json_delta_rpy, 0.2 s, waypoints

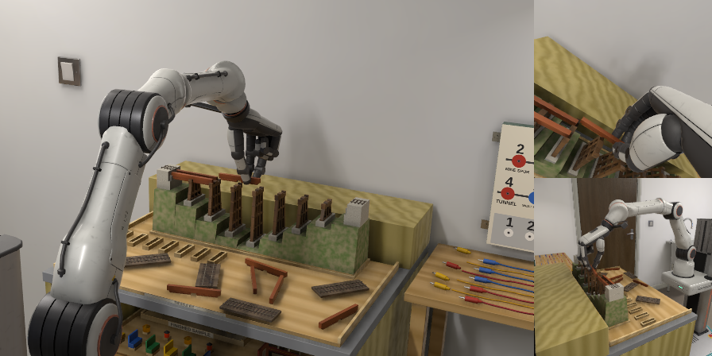R 817 112 1051, 5 -4 -100, 100 -5 6, 3, tips 21 53 176, 33 77 178, 9 77 177, -14 61 79, -31 59 72. Base. Camera -714 -717 1597, 85 43 -30, 46 -89 3

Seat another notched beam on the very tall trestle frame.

{"arm": {"position": {"x": -3.0, "y": -0.4, "z": 4.1}, "rotation": {"roll": -3.8, "pitch": 0.8, "yaw": 0.2}, "grip": 0.00, "thumb": {"thumb_x": 1.7, "thumb_y": 16.9, "thumb_z": -5.8}, "index": {"index_x": -0.7, "index_y": -8.1, "index_z": -3.2}, "middle": {"middle_x": -0.7, "middle_y": -9.5, "middle_z": -4.9}, "ring": {"ring_x": -0.2, "ring_y": 0.4, "ring_z": -0.6}, "little": {"little_x": 0.7, "little_y": -0.5, "little_z": 0.7}}, "base": {"forward": 0.0, "left": -0.1, "turn_left": 0.0}}
